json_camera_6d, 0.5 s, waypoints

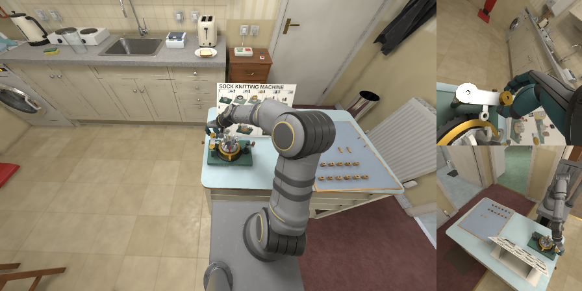R -27 -53 751, 3 59 81, -81 -47 36, 31, tips 12 17 104, 20 61 105, 5 61 105. Base. Camera 699, 0 -59 -81
{"arm": {"position": [-0.027, -0.053, 0.751], "rotation": [-0.590, 0.663, -0.460, -0.807, -0.466, 0.363], "gripper": 0.031, "thumb": [0.012, 0.017, 0.104], "index": [0.020, 0.061, 0.105], "middle": [0.005, 0.061, 0.105]}, "base": [0.000, 0.000, 0.000]}

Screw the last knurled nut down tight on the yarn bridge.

{"arm": {"position": [-0.028, -0.057, 0.750], "rotation": [0.585, 0.660, -0.472, -0.811, 0.474, -0.342], "gripper": 0.031, "thumb": [0.012, 0.017, 0.104], "index": [0.020, 0.060, 0.105], "middle": [0.005, 0.062, 0.105]}, "base": [0.000, 0.000, 0.000]}
